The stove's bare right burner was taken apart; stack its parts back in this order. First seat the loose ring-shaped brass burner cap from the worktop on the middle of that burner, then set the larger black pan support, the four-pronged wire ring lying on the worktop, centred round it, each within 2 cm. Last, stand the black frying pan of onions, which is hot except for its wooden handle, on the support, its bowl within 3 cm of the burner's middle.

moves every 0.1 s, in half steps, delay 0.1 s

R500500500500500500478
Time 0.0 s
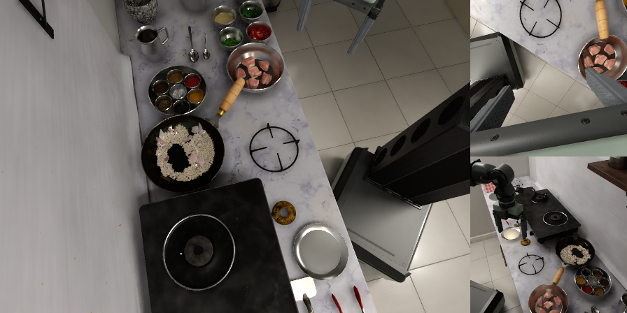C570 R549621361500600500414501551110e571553350

R492500483500488502500
R481500459502472502500
R470500429505452503500
R460500402507432505500
R459498388508422507500
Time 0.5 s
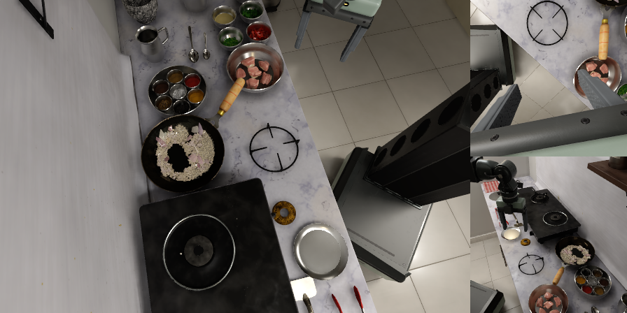C570 R545621350498600502404498527088e569553342

R462498383508422507500
R470498382508422507500
R474498379508420507500
R480496379510420506500
R484496379510422506500
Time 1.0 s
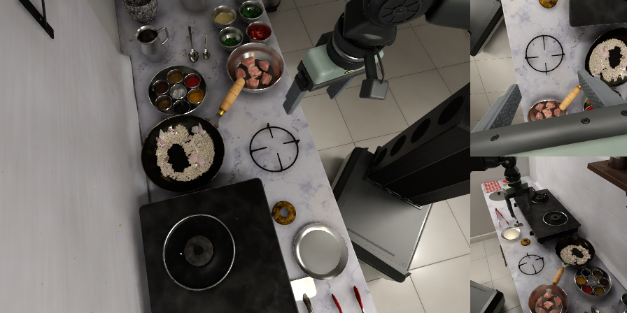C570 R536620318490599506412494454088e567553314

R490496379510422506500
R496496378510420506500
R501496389509428504500
R503496409509442504500
R503498436505458503500
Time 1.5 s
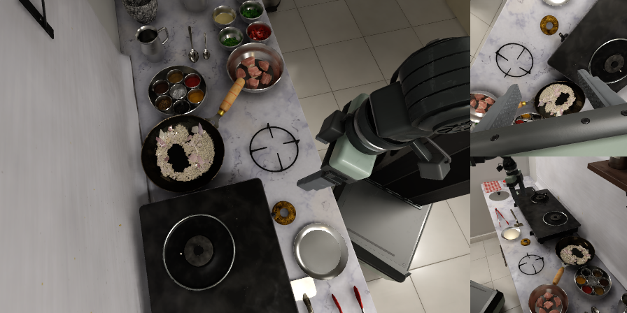C570 R535619287481598506463498407088e572553287

R503498456502472502500
R503498475500484502500
hold
hold
hold
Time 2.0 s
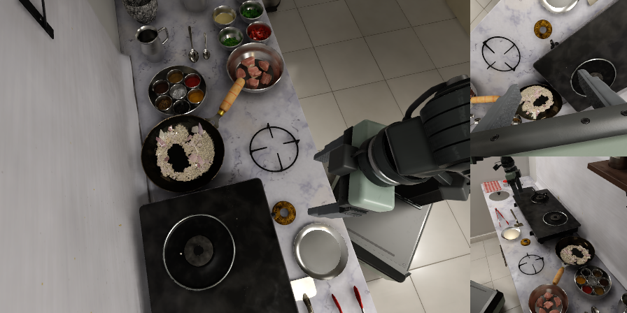C570 R536619278478597504481500402088e575553279

hold
R500502500
R500508500
R500514500e500514498
R500522500e500522498
